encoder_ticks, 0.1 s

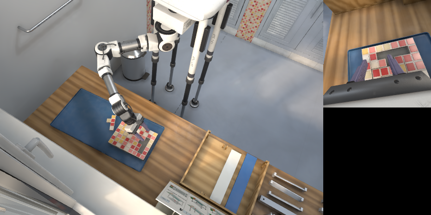R joints 43 88 -97 105 -65 55 -50, 702 212 52, -11 62 -78, 98 18 0, 57. Torso joints 565. Base. Camera 1126 572 1263, -44 -28 -85, -60 80 5
2542,3053,941,3238,1312,2673,1484,57,565,0,0,2048

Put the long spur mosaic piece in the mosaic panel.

2597,3084,944,3282,1303,2640,1564,65,565,0,0,2048
